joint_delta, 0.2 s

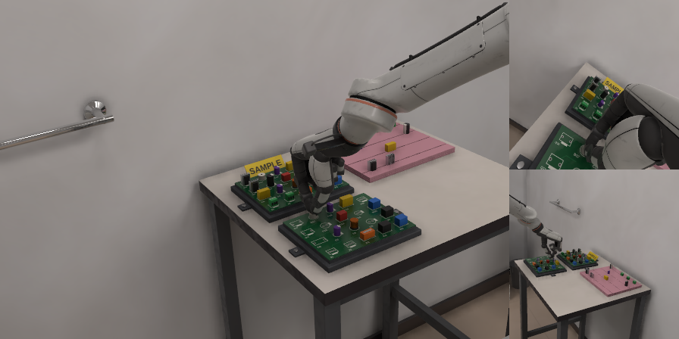R joints -24 -1 125 -46 26 49, 570 187 48, 7 1 -100, 100 1 7, 0, tips 20 61 174, 24 76 176, 9 62 102, -14 57 90, -31 56 81. Torso joints 348. Base. Camera -331 739 654, 81 -39 -44, -46 -88 -8

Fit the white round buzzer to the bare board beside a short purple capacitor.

R501510503500497504500t501497503i499507502m500500504r500500504l501499504 T499 B500500500
